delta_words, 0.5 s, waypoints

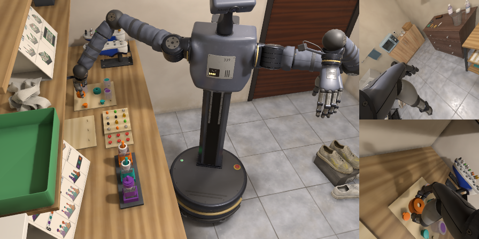R -548 1092 1401, 3 100 -3, -49 5 87, 39, tips 15 18 124, 24 72 125, 6 73 125, -10 41 57, -22 41 52. L 498 713 866, 0 100 0, 15 0 99, 96, tips 15 12 123, 21 -106 124, 4 -106 125, -13 -107 122, -28 -104 102. Base. Camera 1184, 1 68 74, 100 -1 0

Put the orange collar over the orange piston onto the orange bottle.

R right 19 up 25 near 34 tipnear 1 ccw 21 tipright 2 close 15t501524494i498487497m500490497r499502498l500501498 L right 0 B500500500
